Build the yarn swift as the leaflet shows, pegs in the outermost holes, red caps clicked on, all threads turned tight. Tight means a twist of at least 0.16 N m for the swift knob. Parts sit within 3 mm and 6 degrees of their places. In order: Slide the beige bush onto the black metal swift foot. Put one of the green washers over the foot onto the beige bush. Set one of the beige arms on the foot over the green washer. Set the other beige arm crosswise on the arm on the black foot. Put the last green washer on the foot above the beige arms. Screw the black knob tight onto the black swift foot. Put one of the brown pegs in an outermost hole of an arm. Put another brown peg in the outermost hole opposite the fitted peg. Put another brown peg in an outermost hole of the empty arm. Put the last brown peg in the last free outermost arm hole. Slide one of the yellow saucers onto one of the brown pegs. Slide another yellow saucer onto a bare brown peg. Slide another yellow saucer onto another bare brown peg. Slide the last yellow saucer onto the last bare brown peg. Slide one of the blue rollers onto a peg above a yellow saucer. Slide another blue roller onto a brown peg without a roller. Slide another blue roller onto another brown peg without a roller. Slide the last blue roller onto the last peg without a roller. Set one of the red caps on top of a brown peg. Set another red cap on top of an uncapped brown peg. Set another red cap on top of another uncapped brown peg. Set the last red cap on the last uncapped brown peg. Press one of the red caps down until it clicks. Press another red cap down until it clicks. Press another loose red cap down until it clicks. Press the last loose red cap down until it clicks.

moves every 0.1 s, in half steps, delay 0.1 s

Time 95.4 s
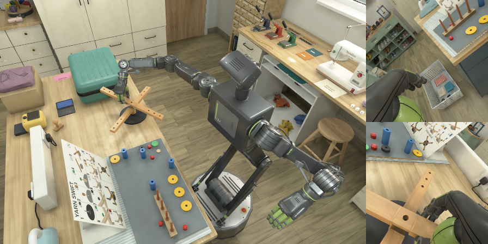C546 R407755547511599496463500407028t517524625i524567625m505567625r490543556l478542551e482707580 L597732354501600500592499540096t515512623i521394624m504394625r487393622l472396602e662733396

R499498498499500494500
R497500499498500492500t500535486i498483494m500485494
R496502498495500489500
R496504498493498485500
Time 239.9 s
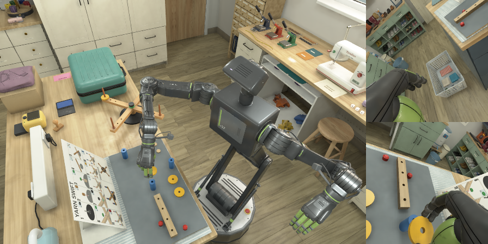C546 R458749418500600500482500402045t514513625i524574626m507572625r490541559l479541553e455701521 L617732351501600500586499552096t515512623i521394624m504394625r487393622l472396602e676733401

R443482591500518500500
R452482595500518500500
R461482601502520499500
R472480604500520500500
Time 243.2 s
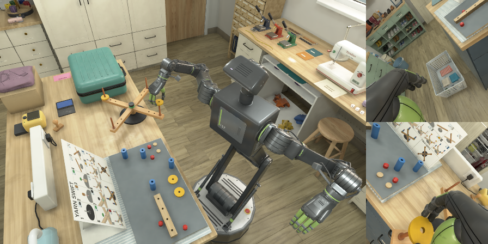C546 R462737524500600500428500431045t515513624i524574626m507572625r490541559l479541553e527726584 L617732351501600500586499552096t515512623i521394624m504394625r487393622l472396602e676733401

R497516499
hold
R499500498
hold
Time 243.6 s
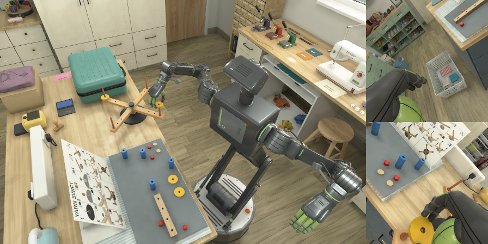C546 R462741524500600500428500431045t513514624i524574626m507573625r490541559l479541553e529726584 L617732351501600500586499552096t515512623i521394624m504394625r487393622l472396602e676733401

hold
R501498497
hold
R501502497
R499504498t501506500
R496504500
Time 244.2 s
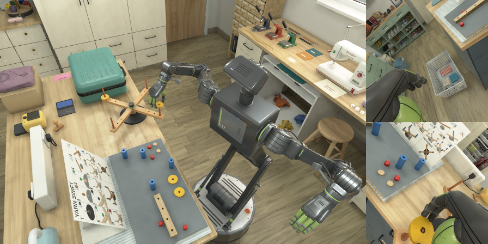C546 R463741523500600500428500431045t513514624i524574626m507573625r490541559l479541553e530727584 L617732351501600500586499552096t515512623i521394624m504394625r487393622l472396602e676733401

R495502499
R495502499
R496504498e499508498
R497506499
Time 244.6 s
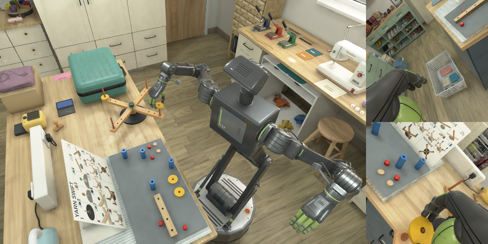C546 R462742523500600500428500431045t514513624i524574626m507573625r490541559l479541553e530727584 L617732351501600500586499552096t515512623i521394624m504394625r487393622l472396602e676733401

R500508500
hold
hold
hold
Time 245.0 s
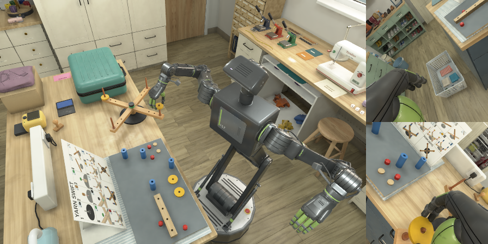C546 R462744523500600500428500431045t514513624i524574626m507573625r490541559l479541553e530728584 L617732351501600500586499552096t515512623i521394624m504394625r487393622l472396602e676733401

R499514498
R499528498
R499542498
R497548499e523516495
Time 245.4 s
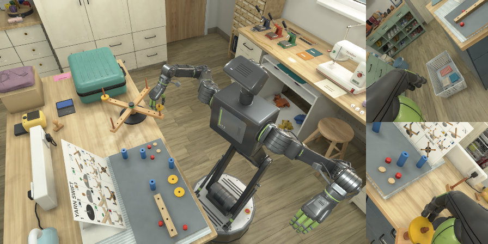C546 R462748523500600500428500431045t514513624i524574626m507573625r490541559l479541553e533729584 L617732351501600500586499552096t515512623i521394624m504394625r487393622l472396602e676733401

R498548501e519518493
R499544498
R499534498
R499522498
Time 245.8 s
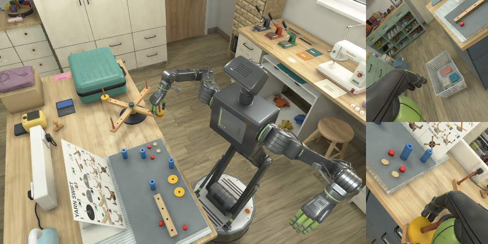C546 R462758523500600500428500431045t514513624i524574626m507573625r490541559l479541553e537731583 L617732351501600500586499552096t515512623i521394624m504394625r487393622l472396602e676733401

R497510499
hold
hold
R499500498t501505500i500498500m500498500
R499502498t500502500i500499500m500499500
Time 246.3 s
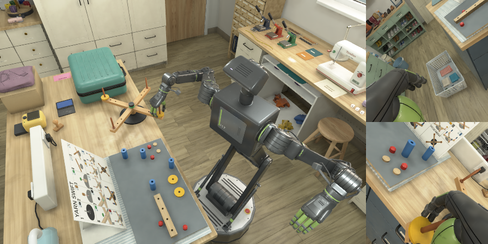C546 R462760523500600500428500431045t514513624i524574626m507573625r490541559l479541553e537732583 L617732351501600500586499552096t515512623i521394624m504394625r487393622l472396602e676733401

Rt500499500i500501500m500501500
R497498499t500497500i500503500m500503500
R497484499t500495500i500505500m500505500
R496466498t501491500i500511500m500512500r500500502l500499502e484496500
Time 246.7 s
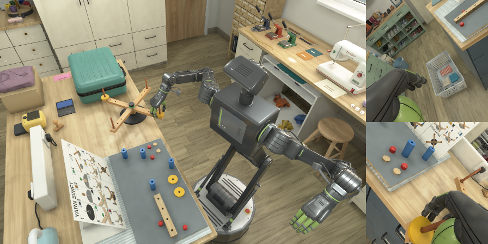C546 R462759523500600500428500431051t514510625i524577626m507576626r490541559l479541553e537731583 L617732351501600500586499552096t515512623i521394624m504394625r487393622l472396602e676733401

R495440491499498498500t501497500r500498503e467490504
R490420483r500498503e448478506
R483406473500496500500r500499503l500500502e425468503
R478406460500492500500e407462498
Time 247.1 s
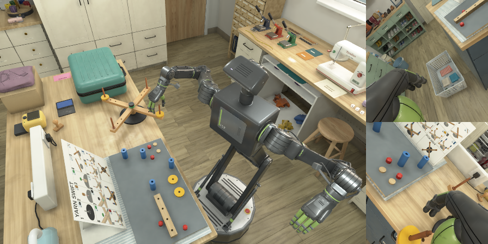C546 R460743520500600500429500430064t515507625i524586626m507586625r490539563l478540556e526727584 L617732351501600500586499552096t515512623i521394624m504394625r487393622l472396602e676733401

R466434436500488500500r500500502l500500502e400456493
R455466415500484500500r500500502l500500502e394454483
R453494402500482500500e397458473
R452514398500482500500r500501501l501499502e404462465
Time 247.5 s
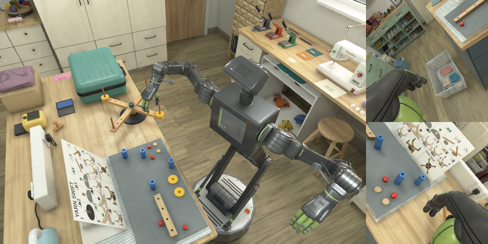C546 R452734503500600500437500422064t515507625i524586626m507586625r490539565l478540558e503717580 L617732351501600500586499552096t515512623i521394624m504394625r487393622l472396602e676733401

R457522398500482500500
R461522397498480501500
R467522396498480501500
R475522393498480501500
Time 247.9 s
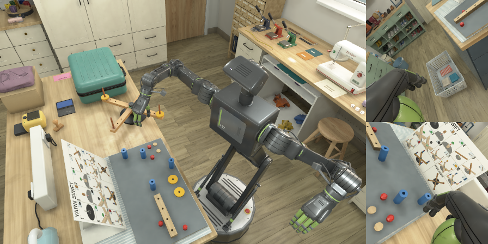C546 R444738481501600500450501414064t515507625i524586626m507586625r490540566l479539560e483709570 L617732351501600500586499552096t515512623i521394624m504394625r487393622l472396602e676733401

R483522391498478501500
R492524390498478501500
R505522392498478501500
R518522395498476501500
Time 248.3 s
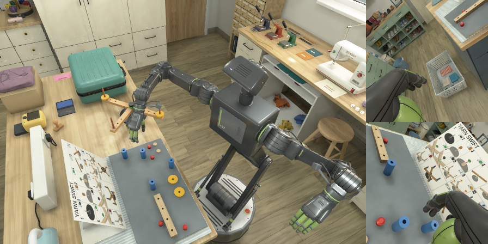C546 R443743457501600500465500406064t515507625i524586626m507586625r490540566l479539560e468703553 L617732351501600500586499552096t515512623i521394624m504394625r487393622l472396602e676733401

R534522398498476501500e454480420
R545520400498478501500
R555518409498478501500
R563520415500478500500
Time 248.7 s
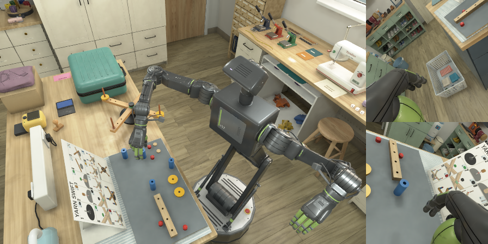C546 R450747437501600500480500402064t515507625i524586626m507586625r490540566l479539560e460700539 L617732351501600500586499552096t515512623i521394624m504394625r487393622l472396602e676733401

R571518420498480501500
R576520424498480501500
R580524431500480500500e486498419
R582528434498482501500e491498416
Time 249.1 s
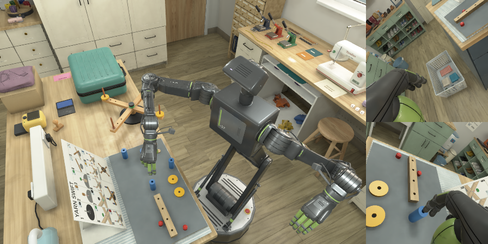C546 R466752420500600501496501400064t515507625i524586626m507586625r490540566l479539560e455701521 L617732351501600500586499552096t515512623i521394624m504394625r487393622l472396602e676733401

R581532437498482501500e495504419
R581538441499482498500
R578542448499486498500
R568538454497488499500
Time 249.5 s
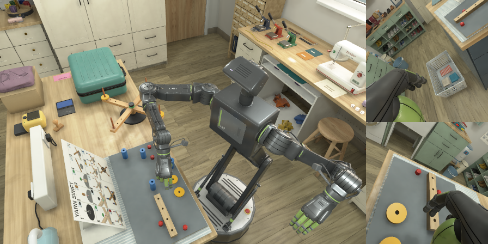C546 R485760406500600501509501400064t515507625i524586626m507586625r490540566l479539560e454702503 L617732351501600500586499552096t515512623i521394624m504394625r487393622l472396602e676734401

R550536467498490501500
R531532481500494500500
R513518494
hold
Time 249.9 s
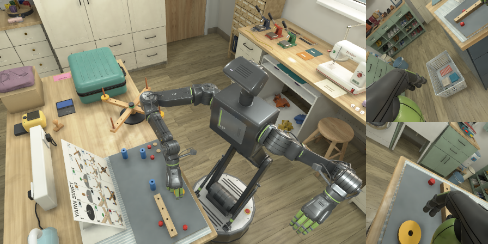C546 R494768399500600501515501401064t515507625i524586626m507586625r490540566l479539560e455706490 L617732351501600500586499552096t515512623i521394624m504394625r487393622l472396602e676733401

hold
hold
hold
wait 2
R500496504
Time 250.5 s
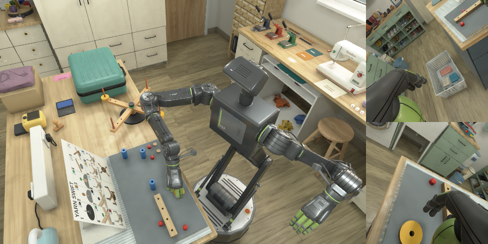C546 R494768399500600501515500401064t515507625i524586626m507586625r490540566l479539560e455707490 L617732351501600500586499552096t515512623i521394624m504394625r487393622l472396602e676733401

hold
hold
hold
R503510505498504501500
R506524510498506501500
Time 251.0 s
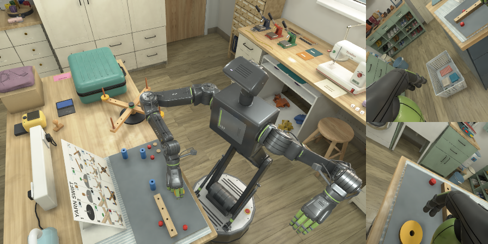C546 R495768399500600500515500401064t515507625i524586626m507586625r490540566l479539560e455707490 L617732351501600500586499552096t515512623i521394624m504394625r487393622l472396602e676733401

R505532511500506500500
R502532508500506500500
R501526506
R500520504
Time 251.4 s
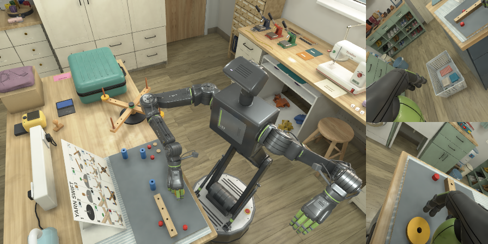C546 R495774401500600500510500401064t515507625i524586626m507586625r490540566l479539560e455711491 L617732351501600500586499552096t515512623i521394624m504394625r487393622l472396602e676733401

hold
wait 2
Ri500500499
R499502503t500505500i500496499m500494500
R499506503t500511500i500489500m500488500e501494495
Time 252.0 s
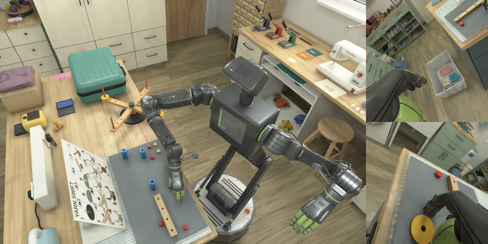C546 R495776401500600500510500401064t515507625i524586626m507586625r490540566l479539560e455713491 L617732351501600500586499552096t515512623i521394624m504394625r487393622l472396602e676733401

R499510503t500511500i500488500e501498495
Rt500511500i500488500m500488500
Rt500511500i500493500
Rt501501500i500498500m500498500
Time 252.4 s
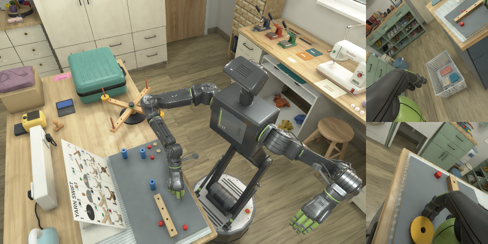C546 R496776401500600500510500401046t514513625i524573625m507573625r490540566l479539560e455712490 L617732351501600500586499552096t515512623i521394624m504394625r487393622l472396602e676733401

Rt501503499l500500499
Rt501505499i499498499m499498499r500500497l500500497
R498506504t501507499i499497499m500497499
R495488508502502499500i500497500r500500497l500500497
R490468511i500497500m500497500r500500497l500500498
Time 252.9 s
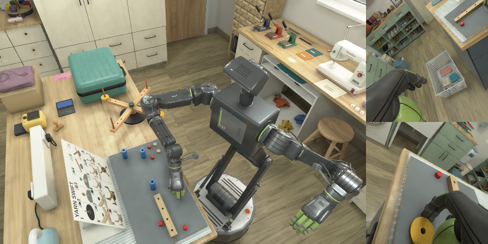C546 R496777401500600500510500401045t514512624i524573625m506572625r491540563l479539557e455712490 L617732351501600500586499552096t515512623i521394624m504394625r487393622l472396602e676733401

R477448523500506500500
R459442541500512500500r499501498l500501498
R443442556498516501500
R433448566500520500500e497470584
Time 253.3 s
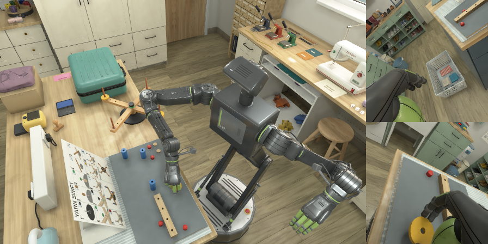C546 R490768406500600500505500400045t515513624i524573625m506572626r490540561l479540555e454707498 L617732350501600501586499552096t515512623i521394624m504394625r487393622l472396602e676733401

R429452571500522500500t500507500r500501499e503470590
R429456571500520500500
R427464572502520499500
R425468573502522499500
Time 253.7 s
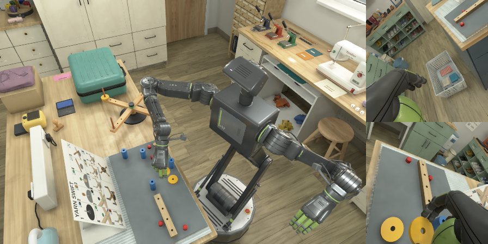C546 R473756422500600499488500401045t514513624i524573625m506572626r490542559l478540554e455701523 L617732351501600500586499552096t515512623i521394624m504394625r487393622l472396602e676734401

R423472574500522500500
R423474577500522500500e527498579
R422474575501522502500e528498570
R423474574501522502500e529502564
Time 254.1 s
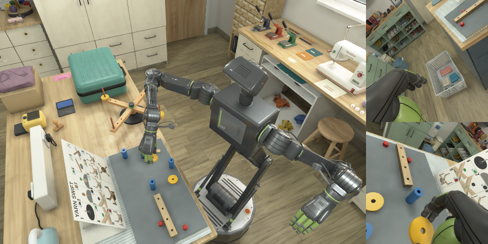C546 R459751437500600499473500404045t514513625i524573625m506572626r490542559l478540554e459701537 L617732351501600500586499552096t515512623i521394624m504394625r487393622l472396602e676733401

R423476574502522499500e529508555
R423472574502522499500e529506552
R423474574500522500500e529502543
R423474574500524500500e524504537
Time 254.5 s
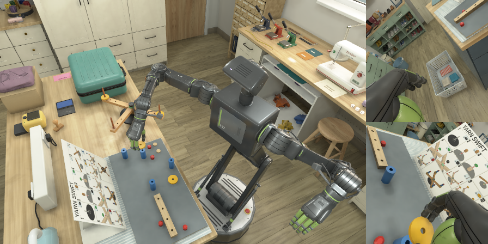C546 R442745453500600500457500410045t514513625i524573625m506572626r490542559l478540554e466702550 L617732351501600500586499552096t515512623i521394624m504394625r487393622l472396602e676733401

R423474574503524501500
R425474573503522501500
R424474572500522500500
R422474573500522500500
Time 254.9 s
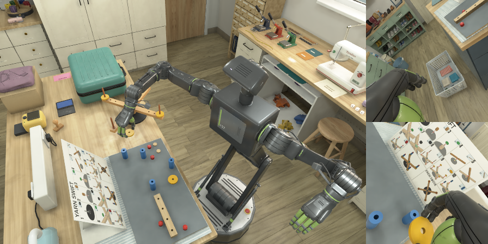C546 R425740469500600500442500419045t514513625i524573625m506572626r490542559l478540554e471704557 L617732351501600500586499552096t515512623i521394624m504394625r487393622l472396602e676733401

R423474574501522502500
R425474573501522502500
R429478569501522502500
R436484560500520500500
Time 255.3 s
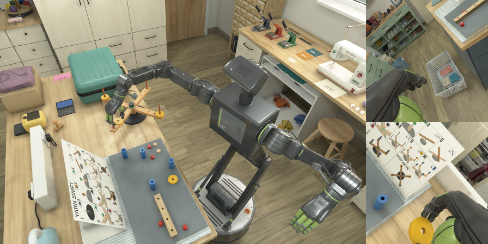C546 R408734485500600499429500429045t514513625i524573625m506572626r490542559l478540554e472704559 L617732351501600500586499552096t515512623i521394624m504394625r487393622l472396602e676733401

R451494546500514500500
R468504531503510501500
R483506515
hold
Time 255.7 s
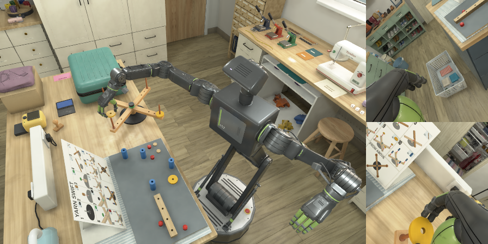C546 R396733497501600500421501439045t514513625i524573625m506572626r490542559l478540554e471704558 L617732351501600500586499552096t515512623i521394624m504394625r487393622l472396602e676733401

hold
hold
hold
hold
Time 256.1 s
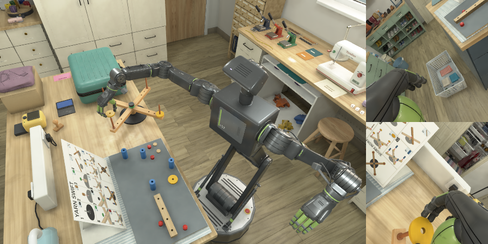C546 R396733497500600500421500439045t514513625i524573625m506572626r490542559l478540554e471704558 L617732351501600500586499552096t515512623i521394624m504394625r487393622l472396602e676733401

hold
R501498497
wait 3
R500516496498500501500
R498532492
